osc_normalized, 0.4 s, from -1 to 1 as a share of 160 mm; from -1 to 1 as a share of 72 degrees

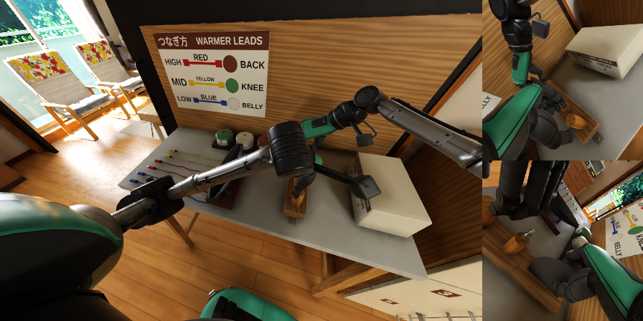R 595 10 93, 21 6 -98, -18 98 2, 12, tips 16 34 124, 23 62 126, 4 60 125, -12 56 122, -28 58 109. L 419 -2 119, 1 0 -100, -96 29 -1, 42, tips 15 -18 124, 21 -75 125, 4 -75 125, -12 -76 122, -27 -78 109. Base. Camera 140 33 465, 64 30 -71, 38 -92 -5

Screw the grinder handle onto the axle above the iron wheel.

[0.000, 0.000, 0.000, 0.000, 0.000, 0.000, 1.00, -0.007, -0.001, 0.007, 0.000, 0.000, 0.000, 0.000, 0.000, 0.000, 0.000, 0.000, 0.000, 0.000, 0.000, 0.000, 0.009, 0.007, -0.069, 0.000, 0.000, 0.000, 0.12, 0.000, 0.000, 0.000, 0.000, 0.000, 0.000, 0.000, 0.000, 0.000, 0.000, 0.000, 0.000, 0.000, 0.000, 0.000, 0.000, 0.000, 0.000]
